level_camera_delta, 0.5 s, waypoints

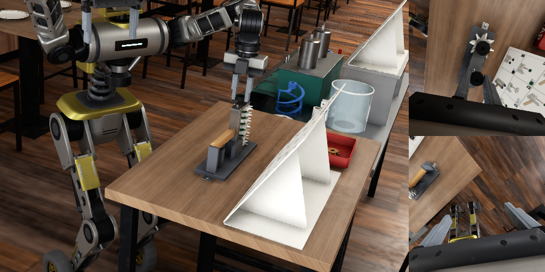R -188 376 1326, 0 100 0, -80 0 -60, 110. L 156 552 1467, 0 100 0, 94 0 -33, 26. Base. Camera 741, 4 42 91, 100 -10 0

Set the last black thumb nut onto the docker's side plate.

R500500500 L494509506500491500488 B500500500
